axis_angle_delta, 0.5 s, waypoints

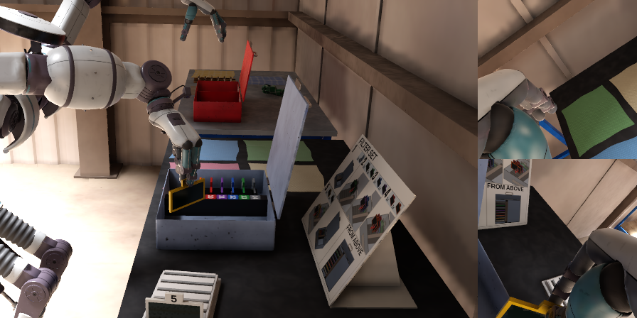R 673 -530 1049, 5 -4 -100, 54 -84 6, 0, tips 22 47 152, 26 67 155, 9 56 78. L 686 306 1282, 0 0 -100, -100 0 0, 119, tips 21 13 152, 30 -130 154, 6 -130 154. Base. Camera 745 -1747 1535, 4 94 -34, 100 -3 3

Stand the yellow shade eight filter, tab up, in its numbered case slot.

right position: -0.3 15.4 -0.4; rotation: 0.00 -0.02 1.00 34.1; thumb: 0.5 1.6 -0.5; index: 0.2 -1.7 -0.7; middle: 0.0 0.0 0.0
left position: 0.0 0.0 0.0; rotation: -0.91 -0.40 -0.13 0.1
base: 0.0 0.0 0.0
